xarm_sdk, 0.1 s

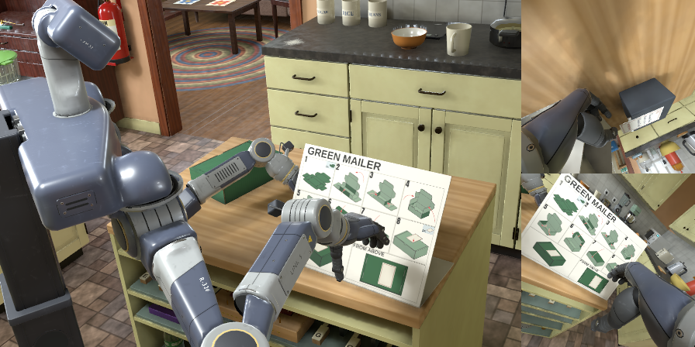R 457 -235 154, 20 9 -98, 90 37 22, 88, tips 15 -5 124, 21 98 125, 4 98 125, -12 99 121, -28 99 105. L 643 97 73, 68 -73 -1, 1 0 100, 10, tips 15 -29 125, 15 -64 125, 6 -44 75, -10 -40 66, -21 -39 59. Base. Camera -101 -1093 885, 36 81 -46, 89 -45 -9
right.set_servo_cartesian([457.2, -234.6, 154.3, 167.6, -0.2, 112.5])
right.set_gripper_position(776)
right.move_thumb(15.3, -4.8, 124.0)
right.move_index(21.0, 97.7, 125.1)
right.move_middle(4.3, 97.9, 125.4)
right.move_ring(-12.3, 98.7, 121.3)
right.move_little(-28.2, 98.9, 105.3)
left.set_servo_cartesian([642.8, 96.6, 73.0, 90.3, 0.4, 43.1])
left.set_gripper_position(90)
left.move_thumb(15.0, -28.9, 124.5)
left.move_index(15.3, -64.4, 125.2)
left.move_middle(6.2, -43.8, 74.5)
left.move_ring(-9.9, -40.2, 66.2)
left.move_little(-21.5, -39.2, 59.4)
base.move(0.0, 0.0, 0.0)

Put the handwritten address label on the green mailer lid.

right.set_servo_cartesian([457.1, -234.4, 154.5, 167.6, -0.2, 112.5])
right.set_gripper_position(772)
right.move_thumb(14.6, -4.6, 124.5)
right.move_index(20.9, 97.2, 125.2)
right.move_middle(4.0, 97.5, 125.4)
right.move_little(-28.2, 99.1, 105.5)
left.set_servo_cartesian([652.7, 85.9, 73.4, 90.3, 0.4, 43.1])
left.set_gripper_position(93)
left.move_thumb(15.0, -29.0, 124.5)
left.move_index(15.1, -64.9, 125.2)
left.move_middle(6.1, -43.7, 74.5)
left.move_ring(-9.9, -40.2, 66.4)
left.move_little(-21.0, -38.5, 59.5)
base.move(-0.1, 0.2, 0.0)
